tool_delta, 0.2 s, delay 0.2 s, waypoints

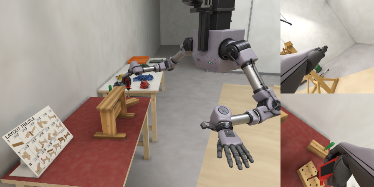R -162 562 1820, 4 99 16, -87 -4 49, 31, tips -7 19 121, 22 61 123, 5 70 125, -13 77 122, -32 65 109. L 302 532 604, -5 88 -47, 10 47 88, 29, tips 55 -104 74, 30 -143 97, 5 -153 102, -20 -145 97, -44 -122 85. Base. Camera 801, -2 34 94, 100 6 0

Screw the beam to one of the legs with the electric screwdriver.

R493542523497505497486t518548484i498478489m501485494r503492499l507501500 L500500500500500500501t501500500i500500499m500500500r500500500l500501500 B500500500
